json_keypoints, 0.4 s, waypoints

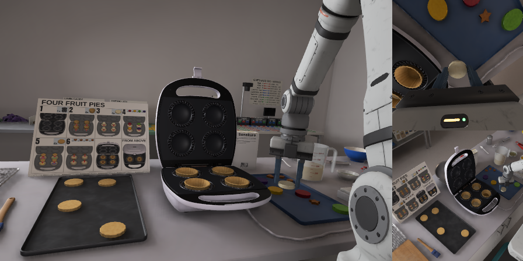R 439 -156 97, 1 0 -100, -71 -71 0, 45. Base. Camera -102 352 327, 92 -37 -15, -36 -93 7
{"arm": {"points": [438.8, -155.5, 217.1, 462.4, -133.1, 97.2, 416.6, -178.7, 97.1]}, "base": [0.0, 0.0, 0.000]}

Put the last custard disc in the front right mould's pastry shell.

{"arm": {"points": [508.2, -67.7, 229.7, 528.1, -43.8, 109.9, 489.4, -90.7, 109.5]}, "base": [0.1, 0.0, 0.000]}
